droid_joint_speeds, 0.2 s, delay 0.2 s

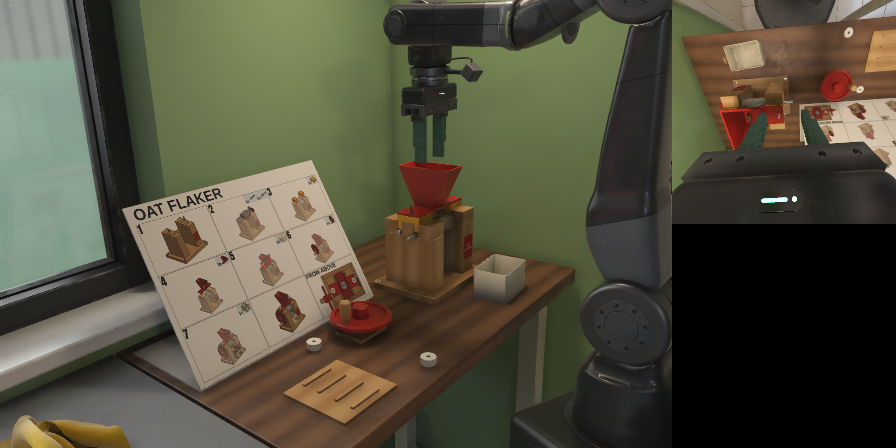R joints -21 10 77 0 92 -2, 450 76 292, 1 0 -100, -39 92 -1, 48. Torso joints 358. Base. Camera -449 699 503, 86 -41 -30, -44 -90 -5

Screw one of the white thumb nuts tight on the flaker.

[-0.73, -0.33, 0.44, -0.04, -0.12, 0.69, 0.56, 0.000, 0.000, 0.000, 0.00]
